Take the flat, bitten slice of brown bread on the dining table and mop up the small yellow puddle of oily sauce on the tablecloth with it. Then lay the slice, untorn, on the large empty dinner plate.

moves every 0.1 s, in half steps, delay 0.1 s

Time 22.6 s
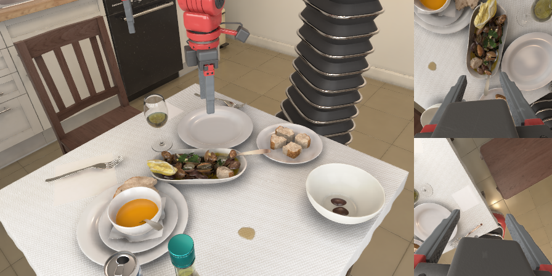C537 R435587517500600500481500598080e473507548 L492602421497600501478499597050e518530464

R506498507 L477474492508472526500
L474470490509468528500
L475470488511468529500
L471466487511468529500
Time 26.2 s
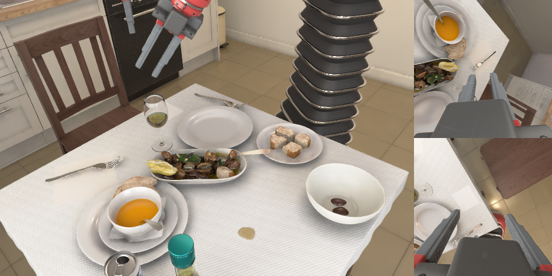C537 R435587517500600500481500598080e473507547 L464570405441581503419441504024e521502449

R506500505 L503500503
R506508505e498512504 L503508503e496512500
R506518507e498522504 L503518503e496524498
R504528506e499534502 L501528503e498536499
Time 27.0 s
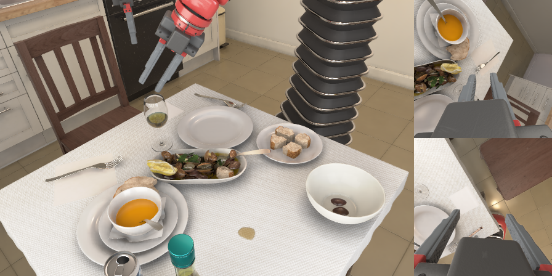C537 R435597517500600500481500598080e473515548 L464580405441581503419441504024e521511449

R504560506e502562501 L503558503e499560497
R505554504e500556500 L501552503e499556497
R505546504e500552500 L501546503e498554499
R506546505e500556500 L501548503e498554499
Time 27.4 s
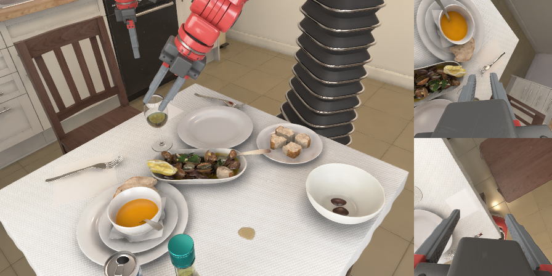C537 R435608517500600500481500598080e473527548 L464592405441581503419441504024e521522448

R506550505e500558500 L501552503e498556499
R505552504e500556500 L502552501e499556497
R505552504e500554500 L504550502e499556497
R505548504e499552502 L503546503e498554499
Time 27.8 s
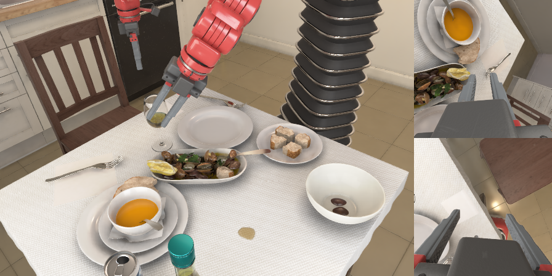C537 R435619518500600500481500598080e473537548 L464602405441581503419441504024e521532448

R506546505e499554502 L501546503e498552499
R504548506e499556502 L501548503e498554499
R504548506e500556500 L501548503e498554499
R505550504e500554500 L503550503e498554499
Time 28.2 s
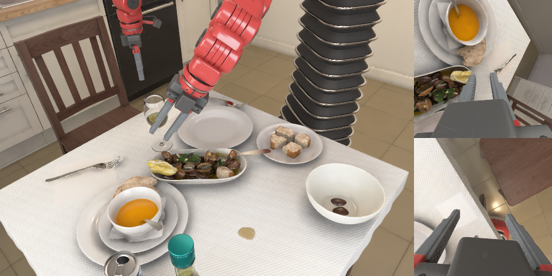C537 R435628518500600500481500598080e473547548 L464612405441581503419441504024e521542448

R505548504e500552500 L501548503e498554499
R505548504e500552500 L503548503e498554499
R505548504e500554500 L501548503e498554499
R505550504e500554500 L501548503e498554499
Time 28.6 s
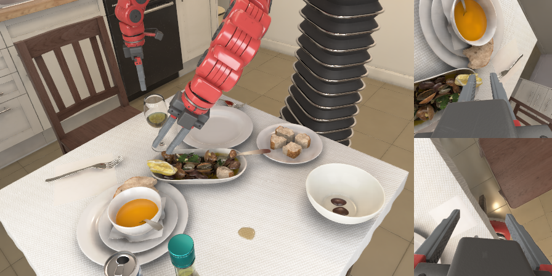C537 R435638518500600500481500598080e473557548 L464621405441581503419441504024e521552448

R505546504e500552500 L502544501e498552499
R505536504e499544502 L504536502e498548499
R505524504e498534499 L503526503e496536498
R506514505 L501514503
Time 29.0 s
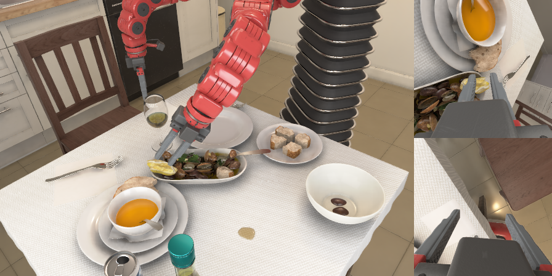C537 R435647517500600500481500598080e473566548 L464630405441581503419441504024e521561448

L501504503
hold
hold
hold
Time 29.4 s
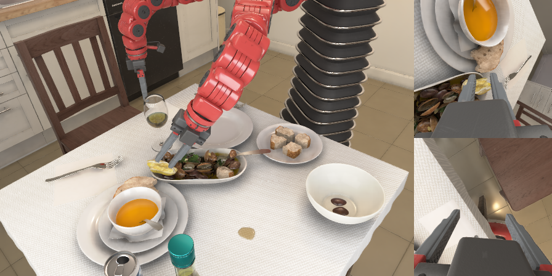C537 R435648518500600500481500598080e473568548 L464631405441581503419441504024e521564448

L495510502
R505498504 L488526503500498500500
L478544501
L471552502
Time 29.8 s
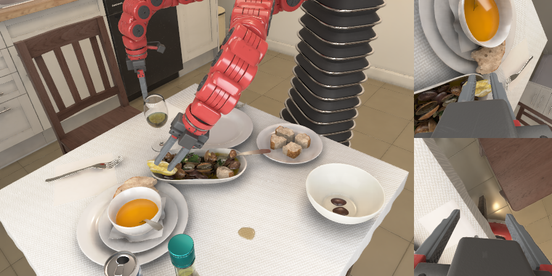C537 R435648517500600500481500598080e473568548 L463635405441581503419441504024e521565448

L473550501
L477540503
L479530502
L480526504
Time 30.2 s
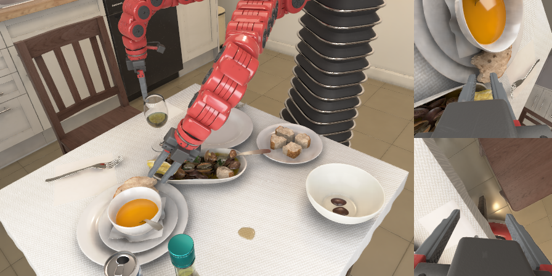C537 R435648517500600500481500598080e473568548 L458644404442581503419441504024e518571446

L480522504
L485518504
L492510503
hold
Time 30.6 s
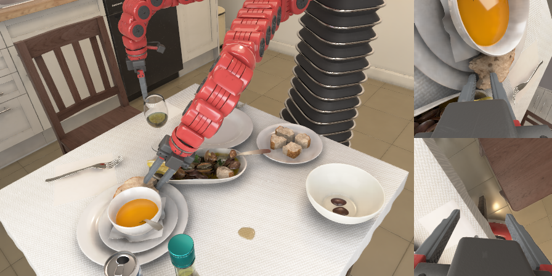C537 R435648517500600500481500598080e473568548 L454649405442581503419441504024e517576444

hold
hold
L501498503
L501502503
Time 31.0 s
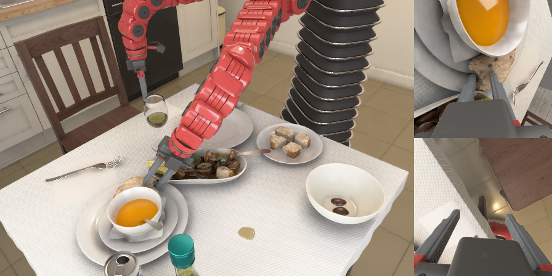C537 R435648517500600500481500598080e473568548 L454649405441581503419441504024e517577444

L501504503
L498502504
L498504504
L497506503
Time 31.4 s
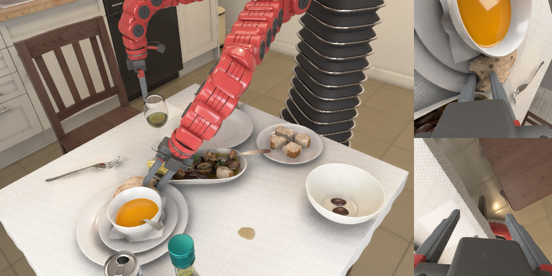C537 R435648518500600500481500598080e473568548 L453650405441581503419441504024e517578444

L503498503
hold
hold
R505496504
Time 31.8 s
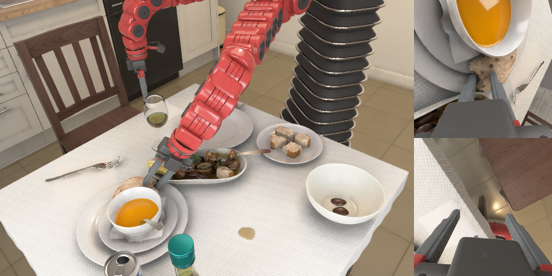C537 R435648518500600500481500598080e473568548 L453650405441581503419441504024e517578444

hold
hold
L499496502
L497494503
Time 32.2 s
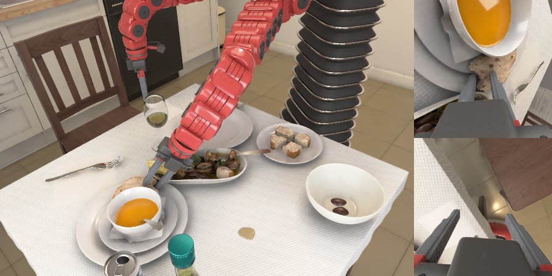C537 R435648518500600500481500598080e473568548 L453650405441581503419441504024e517578444

L495494502
L494496504
L497496503
hold
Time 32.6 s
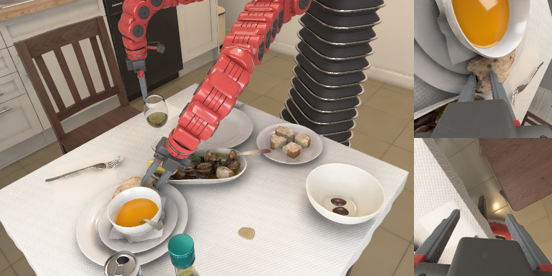C537 R435648518500600500481500598080e473568548 L452650405441581503419441504024e517578444

hold
hold
L505498504500500500482
L507498503
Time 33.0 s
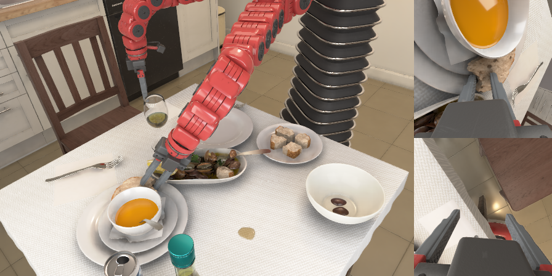C537 R435648518500600500481500598080e473568548 L452650404441581503419441504024e517578444

L509500504
L510502502
hold
L505498502497500501497
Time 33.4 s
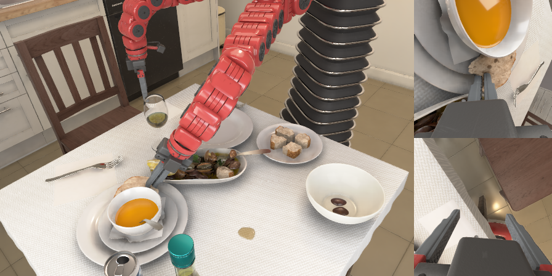C537 R435648518500600500481500598080e473568548 L453650404441581503419441504003e517579444

hold
L503496503500500500506
hold
hold
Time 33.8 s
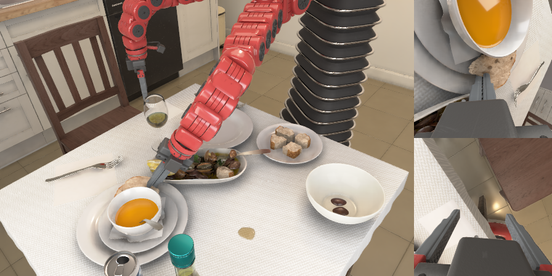C537 R435648518500600500481500598080e473568547 L453650404441581503419441504000e517579444

L503496503500500500497
hold
L502486505
L503474508500500500506
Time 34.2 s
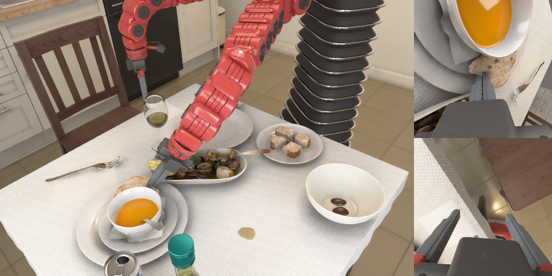C537 R435648518500600500481500598080e473568548 L453650404441581503419441504000e517579444

L502460510
L502454514
L503446512500500500497
L503434512e492452512
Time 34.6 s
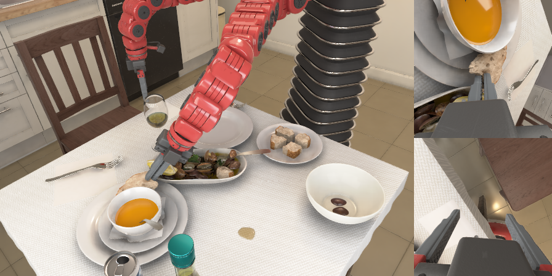C537 R435648518500600500481500598080e473568548 L453644406441581503419441504003e516573446

L508424506e494470517
L515416500500498500506e502482514
L524414491e507478508
L529416485500496500500
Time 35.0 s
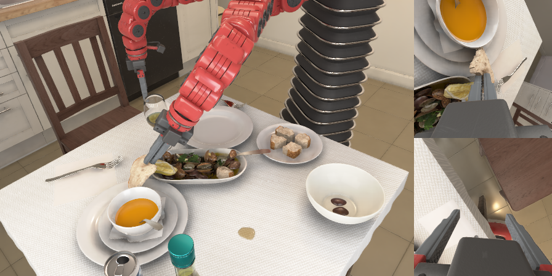C537 R435648518500600500481500598080e473568548 L455630406441581502419441503003e516566449

L528432486501496498497
L521448488
L511470494
L506488501500500500506
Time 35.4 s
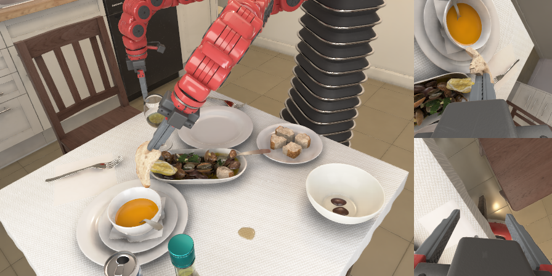C537 R435648518500600500481500598080e473568548 L459618403441581501419441501000e518560449

L503496503
hold
L503496503500500500497
L503498503
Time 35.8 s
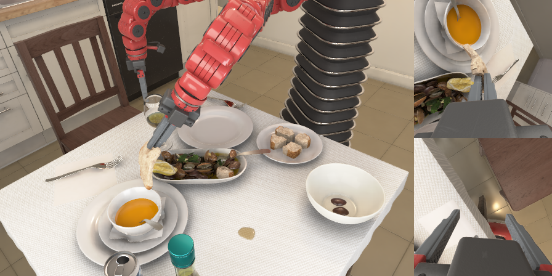C537 R435648518500600500481500598080e473568548 L460618403441581501419441501003e519559449

hold
L501498503500500500506
hold
hold
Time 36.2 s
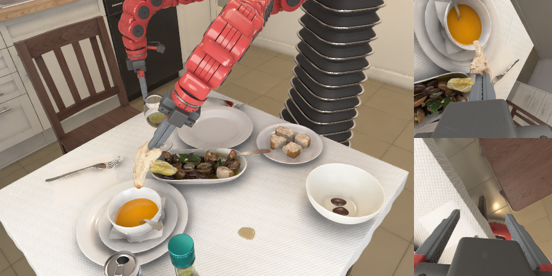C537 R435648518500600500481500598080e473568548 L460618403441581501419441501003e519559449

L503496503499500502497
hold
L501496503500500500505
hold
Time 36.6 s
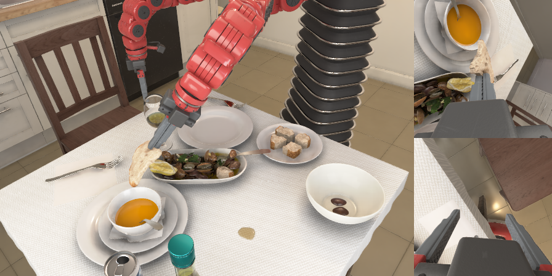C537 R435648518500600500481500598080e473568548 L460618403441581501419441501000e519559449

hold
hold
hold
L503496503500500500497
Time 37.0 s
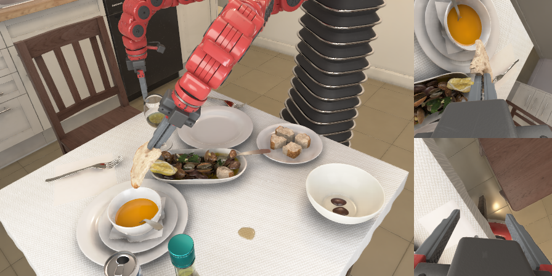C537 R435648518500600500481500598080e473568548 L460618403441581501419441501003e519559448

hold
hold
L501496503499500502506
hold
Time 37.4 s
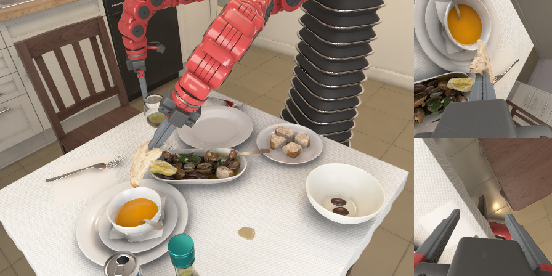C537 R435648518500600500481500598080e473568548 L460618403441581501419441501000e519559448

hold
hold
L503498503500500500497
hold
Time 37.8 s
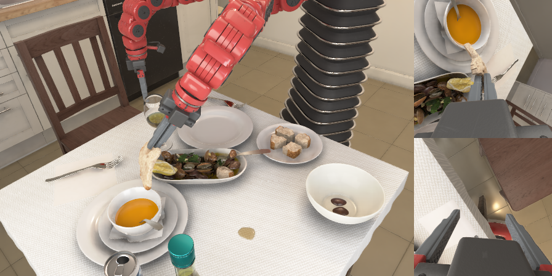C537 R435648518500600500481500598080e473568548 L460618403441581501419441501003e519559449

hold
L501496503500500500506
hold
hold
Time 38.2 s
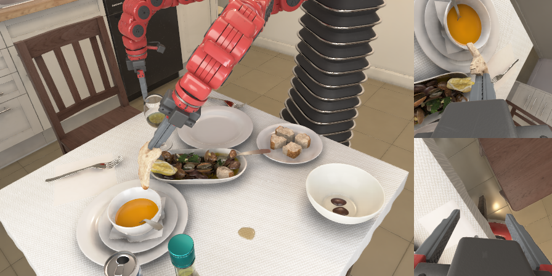C537 R435648518500600500481500598080e473568548 L460618403441581501419441501000e519559449

hold
L501496503500500500497
hold
L503496503500500500505
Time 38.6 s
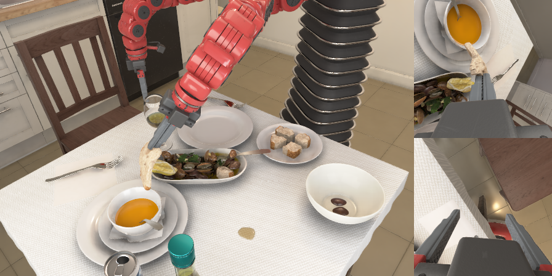C537 R435648518500600500481500598080e473568548 L460618403441581501419441501000e519559448

hold
hold
L501496503
hold
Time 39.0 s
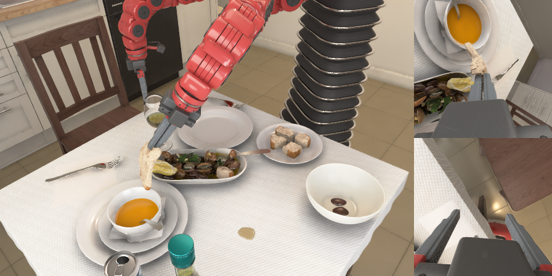C537 R435648518500600500481500598080e473568548 L460618403441581501419441501002e519559448

hold
hold
hold
hold
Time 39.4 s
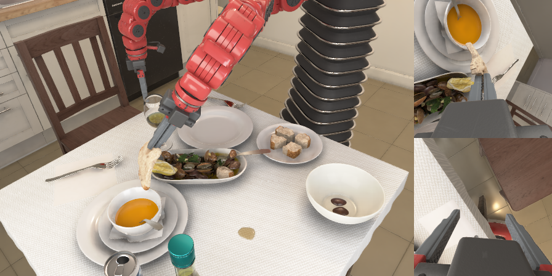C537 R435648518500600500481500598080e473568548 L460618403441581501419441501002e519559448

hold
L511498496500494500500
L520498489500488500500
L535498476501478498500
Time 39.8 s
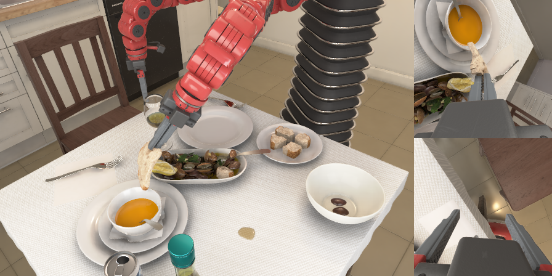C537 R435648518500600500481500598080e473568548 L461618402441581500419441499002e519559448

L545498468502470496500
L556500459502464496500e514512508
L559502457500462496500e516528507
L562502456500460496500e517526506
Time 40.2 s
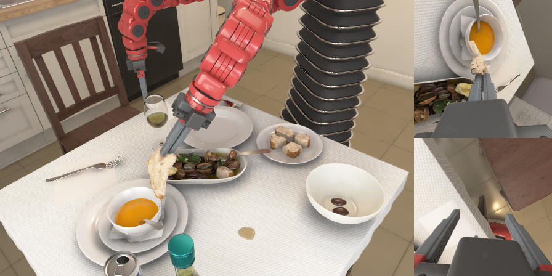C537 R435648518500600500481500598080e473568548 L469618396444582490420443483002e522559450

L560500455500460496500e514514504
L565504455502458496500
L565506455502458496500
L570508453502460496500
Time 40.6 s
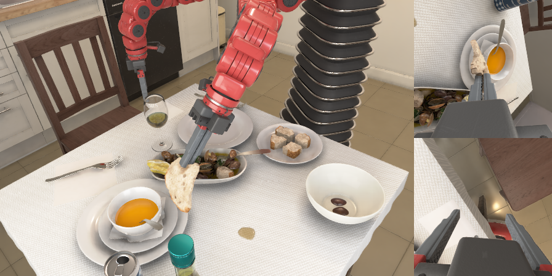C537 R435648518500600500481500598080e473568548 L481620387450584477426445462002e525563451

L573508450502460495500
L576510449502460495500
L574510448500460496500
L573510452500462496500
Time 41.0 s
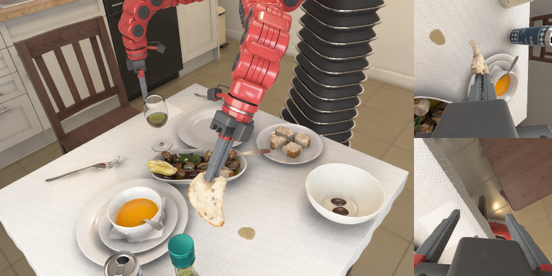C537 R435648518500600500481500598080e473568548 L494622377461586467437448442002e528562450

L565508459500466496500
L549504470499474497500
L533500480498482499500
L518498490500490500500
